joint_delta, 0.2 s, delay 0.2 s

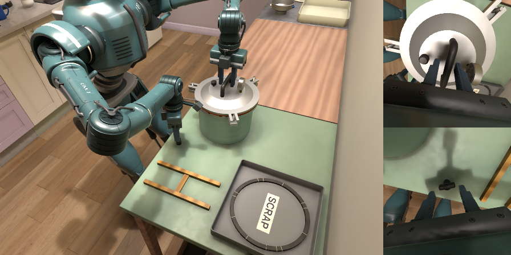R joints 82 31 -107 125 -109 78 -112, 306 -83 823, 0 -1 -100, 49 -87 1, 50. L joints 100 28 -96 102 99 -88 -17, 434 77 977, 0 0 -100, 100 1 0, 32. Torso joints 375. Base. Camera 671 -633 1486, -34 63 -70, 90 44 -5

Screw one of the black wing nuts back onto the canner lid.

R500500500500501500500500 L532507532481536455461503 B500500500
